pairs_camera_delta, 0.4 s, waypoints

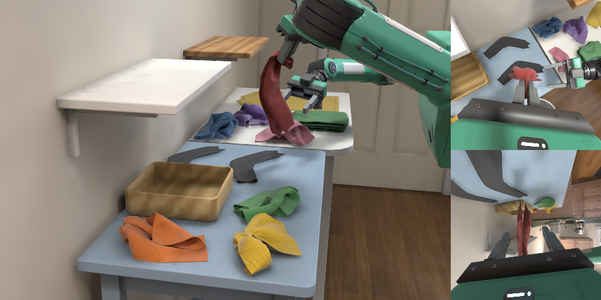R 198 -129 1576, -51 59 -62, 85 28 -44, 70. L 156 -245 1428, -34 69 64, 77 -19 61, 7. Base. Camera 1328, 1 -95 -31

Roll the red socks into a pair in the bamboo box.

R: position x=+0 y=+0 z=+0 | L: position x=-4 y=-55 z=-18 rotation rx=+1.9 ry=-7.3 rz=-0.1 grip=-1 | base forward=+0 left=+0 turn_left=+0.0
